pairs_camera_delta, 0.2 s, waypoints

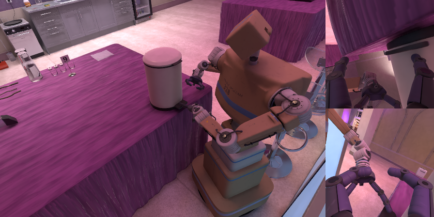R 199 -138 1233, -26 51 -82, -92 -40 4, 29, tips 0 -23 130, 0 23 131. L 192 -27 1318, -10 -25 96, -99 -5 -11, 126, tips 0 74 146, 0 -74 147. Camera 1654, -9 -76 -64

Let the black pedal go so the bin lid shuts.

R: position x=-11 y=+30 z=-3 rotation rx=+0.9 ry=+5.0 rz=-0.6 grip=+1 thumb thumb_x=+0 thumb_y=-1 thumb_z=+1 index index_x=+0 index_y=+0 index_z=+0 | L: position x=-1 y=-5 z=-20 rotation rx=-0.1 ry=-0.7 rz=-0.7
